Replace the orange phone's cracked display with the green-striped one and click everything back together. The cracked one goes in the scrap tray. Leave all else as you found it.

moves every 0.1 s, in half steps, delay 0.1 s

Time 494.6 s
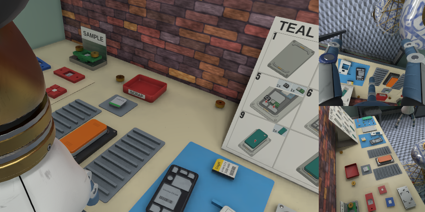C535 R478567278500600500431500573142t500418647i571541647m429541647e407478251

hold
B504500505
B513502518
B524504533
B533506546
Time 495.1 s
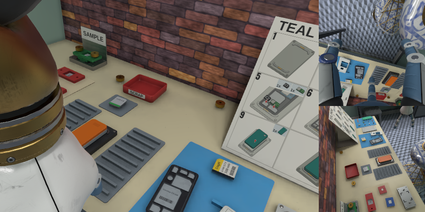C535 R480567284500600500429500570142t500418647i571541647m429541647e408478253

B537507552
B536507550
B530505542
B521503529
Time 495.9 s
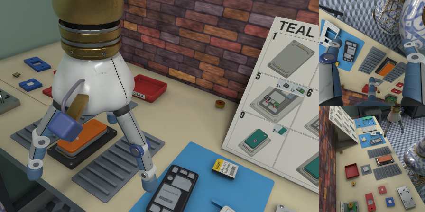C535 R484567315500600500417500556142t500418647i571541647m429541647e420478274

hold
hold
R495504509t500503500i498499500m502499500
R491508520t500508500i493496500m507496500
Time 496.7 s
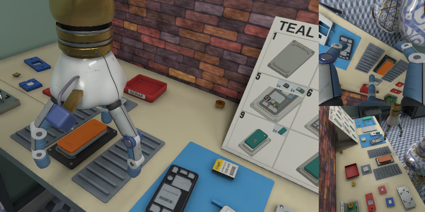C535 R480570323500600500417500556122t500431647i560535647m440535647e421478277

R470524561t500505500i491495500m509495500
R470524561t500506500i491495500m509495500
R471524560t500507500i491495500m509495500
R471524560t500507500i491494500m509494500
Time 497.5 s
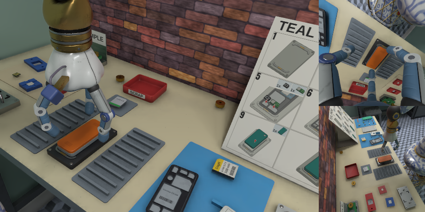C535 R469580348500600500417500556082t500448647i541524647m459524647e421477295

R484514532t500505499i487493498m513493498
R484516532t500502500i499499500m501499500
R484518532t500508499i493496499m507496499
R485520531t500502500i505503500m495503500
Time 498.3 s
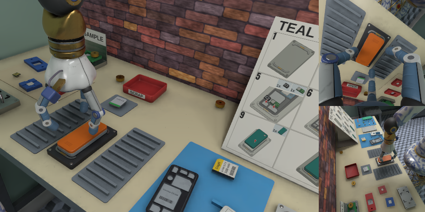C535 R463589360500600500417500556073t500455646i539522646m461522646e421479309

R501512498
hold
hold
hold
R502510501
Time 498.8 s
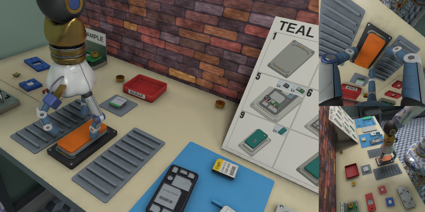C535 R463591360500600500417500556074t500455646i539523646m461523646e421480311

R503522502
R502524501
R502518501500498500500
R500516500
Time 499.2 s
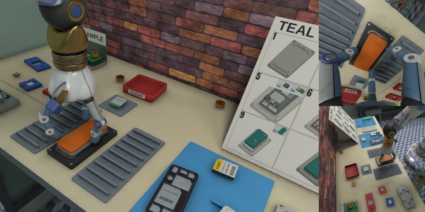C535 R464595360500600500417500556074t500455646i539523646m461523646e421481314

R500516500
R501510498
hold
R500500500
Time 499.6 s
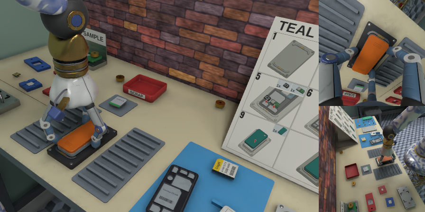C535 R464598360500600500417500555074t500455646i539523646m461523646e422482316

hold
Rt500503500i498499500m502499500
Rt500508500i493496500m507496500
Rt500505500i496498500m504498500
Rt500504499i495497499m505497499
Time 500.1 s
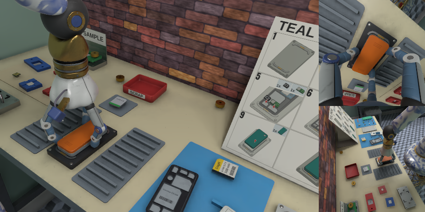C535 R464598360500600500417500555066t500460646i536521646m464521646e422482316

Rt500506499i491494498m509494498
Rt500507499i490494498m509494498
Rt500508498i491494498m508494498
Rt500510498i494493499m506494499
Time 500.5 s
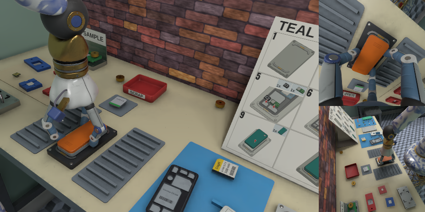C535 R464598360500600500417500555057t500461646i530520646m470519646e422482316

Ri496493499m505493499
hold
Ri497492499
Rt500510498i497491498m504492498
R500498500t500511498i496491498m505491498
R500496500i496491498m504491498
Rt500510498
R501494498i497491498
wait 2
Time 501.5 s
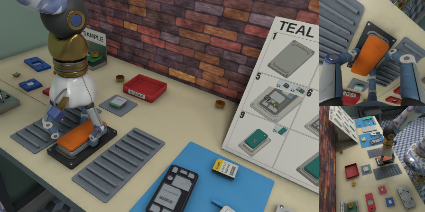C535 R464598360500600500417500555055t500461647i529519646m471518646e422482316

Ri493494498m508494498
hold
Rt500512497i491492497m509492497
Rt500515496i489490495m511490495
Rt500515496i490490496
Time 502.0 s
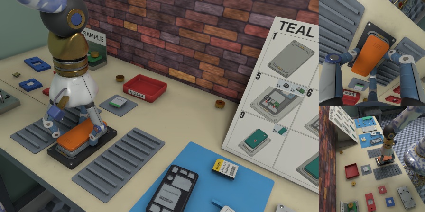C535 R464597360500600500417499555050t500462646i525518645m476518645e422481315

Ri492491497m508491497
R500500500t500514497
hold
Ri494490497m506490497
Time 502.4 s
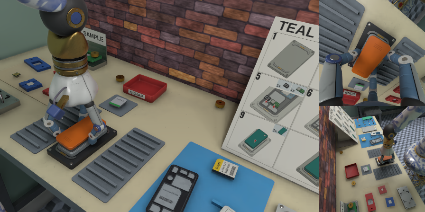C535 R464597360500600500417500556046t500464646i522518645m478518645e422481315

hold
Rt500509498i498492498m502492498
Rt500506499i502494500m498495500
hold
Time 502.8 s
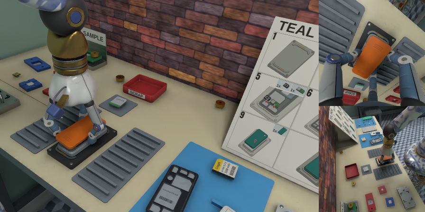C535 R464597360500600500417500555046t500464646i522518645m478518645e422481315

Rm498494500
hold
Rt500506499i503495500m497495500
Rt500505499i502497500m498497500
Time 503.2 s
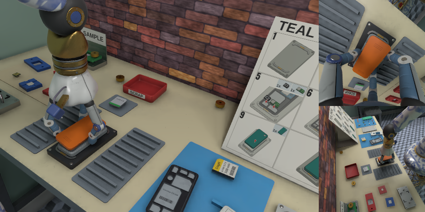C535 R464597360500600500417500556046t500464646i522518645m478518645e422481315

Rt500502500i501499500m499499500
Rt500499500i500501500m500501500
R500502500i501501500m499501500
Rt500498500i502501500m498501500
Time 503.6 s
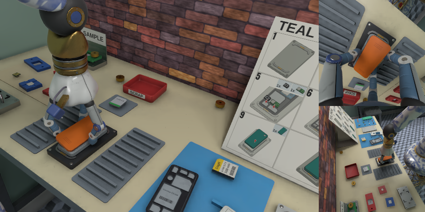C535 R464597360500600500417500556048t500463647i522519645m478518645e422481315

Rt500497500i503501500m497501500
Rt500495500i507503500m493503500
Rt500493500i510503501m490503501
Rt500496500i509501501m490502501
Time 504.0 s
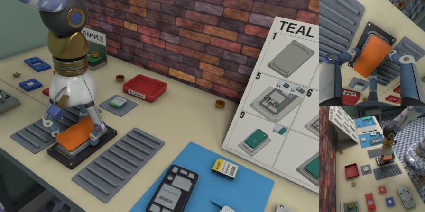C535 R464597360500600500417500555057t500459647i527521645m473521645e422482315

Rt500499500i507500501m493500501
Rt500502500
hold
Rt500502500m499500500
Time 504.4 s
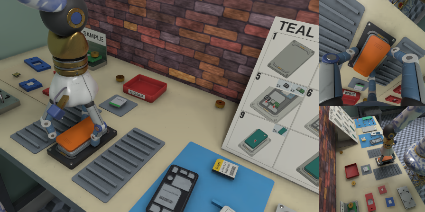C535 R464597360500600500417500555067t500457647i535521646m465521646e422482315

hold
hold
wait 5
R500500500t500497500i504502500m496502500
hold
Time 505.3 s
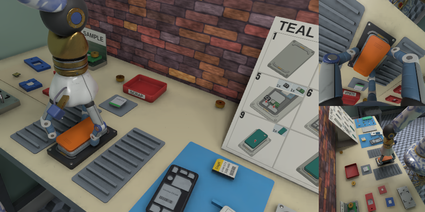C535 R464597360500600500417500555067t500458647i536521646m464521646e422482315

Rt500497500i503501500m497501500
hold
R499500502
hold
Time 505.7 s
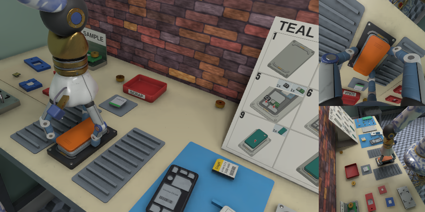C535 R464597360500600500417500555074t500455647i539523646m461523646e422482315

R497500501
hold
hold
hold
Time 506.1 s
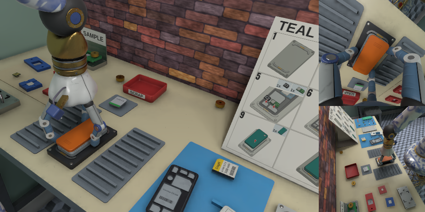C535 R463597360500600500417500555074t500455647i539523646m461522646e422482315

R500496500
R500494500
R500494500
R500494500
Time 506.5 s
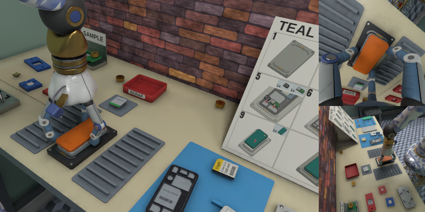C535 R463596360500600500417500555074t500455647i539523646m461522646e421481315

R503496499
R504498497
R504500497
R504500497
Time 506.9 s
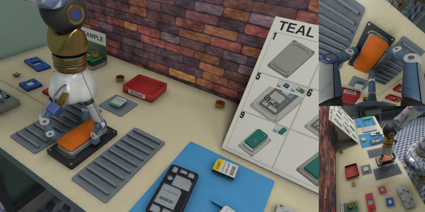C535 R464596360500600500417500555074t500455647i539523646m461523646e422481314

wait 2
Ri501499500
hold
Rt500503500i498497500
R500500500t500505500i493495500
R499500502t500505500i496497500
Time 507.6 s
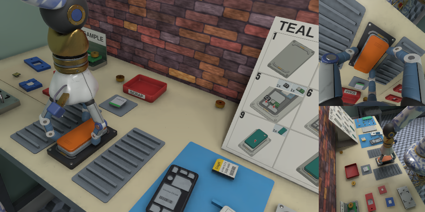C535 R464596360500600500417500555074t500456647i539523646m461524646e422481314

R498500503t500505500i496497500
R497500505t500505500i496496500
hold
Rt500501500i499498500m502499500
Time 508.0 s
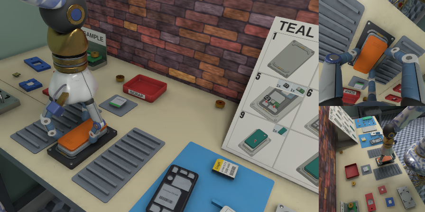C535 R463596361500600500417500555067t500462647i534521647m461523646e422481315

R500498500t500505499i496496499m506496500
hold
Rt500506498i495496498m505496499
Rt500507498i496496499
Rt500506499m502497499
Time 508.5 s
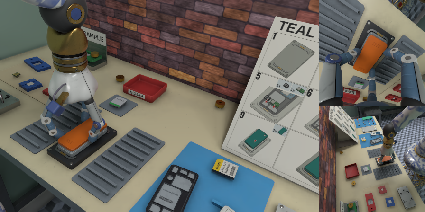C535 R463596361500600500417500555062t500462647i532520646m464521647e421481315

R500498500i498496500m501496500
R500496500
R500494500
R499494497497502498500
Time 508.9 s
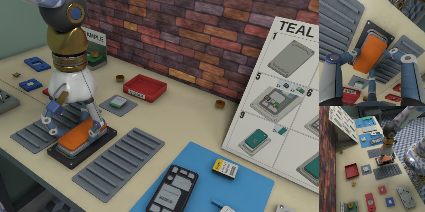C535 R463595361500600500417500555061t500462647i531520646m465521646e421481314

R499498493494504494500
R499500493495502493500i499495499m501496499
hold
hold
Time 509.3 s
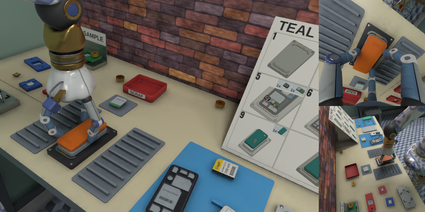C535 R463595360503600497418504557061t500462647i531520646m465521646e420481314

hold
R500502500498502499500
R499504502496502500500i500496500m500496500
R499504502
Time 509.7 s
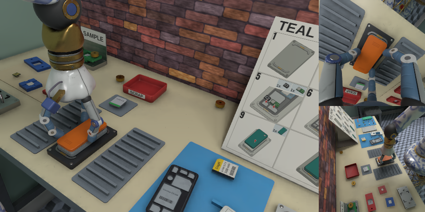C535 R463595360504600496418505557061t500462647i531519646m465521646e420481314

R500504500
R501504498e493502508
R500504500
hold
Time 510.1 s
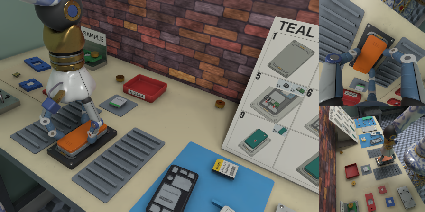C535 R463596360503600495418506557062t500462647i532519646m464521646e420482316

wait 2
Rt500503499i500498500m500498500
Rt500501500i499500500m500500501
Rt500499500i501501500m499501500
Rt500499500i502501500m498501500
Rt500498500i503501500m497501500
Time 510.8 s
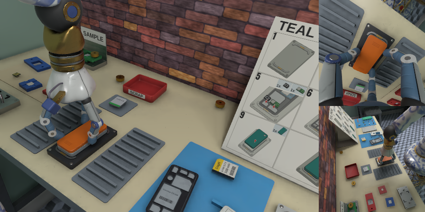C535 R463596360503600495418506557064t500460647i532521646m464522647e419482317

Rt500497500i503501500m497501500
Rt500494500i506502500m496502500
Rt500496500
Rm499500500
Rm501499500
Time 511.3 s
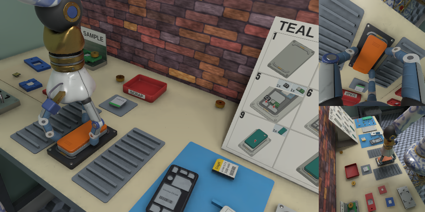C535 R463596360503600495418506557075t500455647i538522646m459523647e419482317

Ri501500500
Rm501500500
R500498500
R500496500
R500494500
R500492500
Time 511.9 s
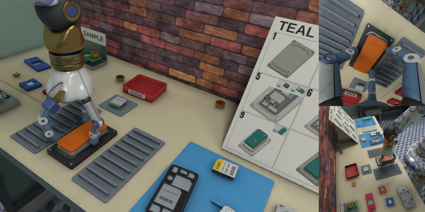C535 R463596360503600495418506557074t500455647i539522646m460523647e419482316

R500490500
R500486500
R503486499
R504486497
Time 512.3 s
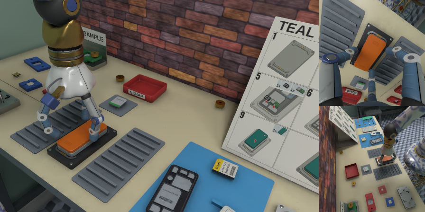C535 R463593360504600495418506557074t500455647i539522646m460523647e419481315

R510490494502498501500
R517494489503498502500
R523498488504498505500
R526500487504498505500
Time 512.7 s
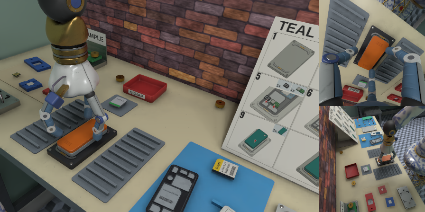C535 R466591358502600497418504557074t500455647i539522646m460523647e420480313

R523502488505498503500
R517502489
R510502494502500501500
hold
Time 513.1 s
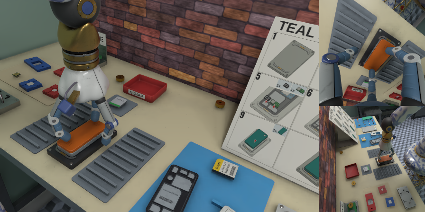C535 R470592356500600500417500556074t500455647i539522646m460523647e422480312

hold
hold
R498502499
R498506499
R500508500
